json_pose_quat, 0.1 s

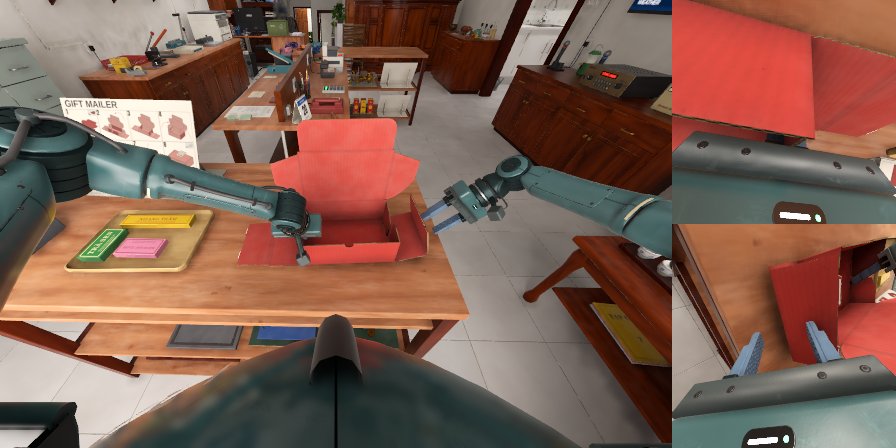R 531 -255 57, -2 68 -73, -3 73 68, 60. L 520 92 23, 49 2 -87, -3 100 0, 3. Base. Head 0 46. Camera 108 -1 484, 70 0 -71, 0 -100 0
{"right": {"position": [0.531, -0.255, 0.057], "rotation": [0.005, 0.019, -0.930, -0.368], "gripper": 0.060}, "left": {"position": [0.520, 0.092, 0.023], "rotation": [0.253, -0.016, 0.967, 0.005], "gripper": 0.003}, "base": [0.000, 0.000, 0.000], "head": [0.000, 0.795]}

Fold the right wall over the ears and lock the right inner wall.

{"right": {"position": [0.531, -0.230, 0.066], "rotation": [0.006, 0.017, -0.914, -0.406]}, "left": {"position": [0.520, 0.093, 0.013], "rotation": [0.256, -0.016, 0.967, 0.005], "gripper": 0.002}, "head": [0.000, 0.794]}
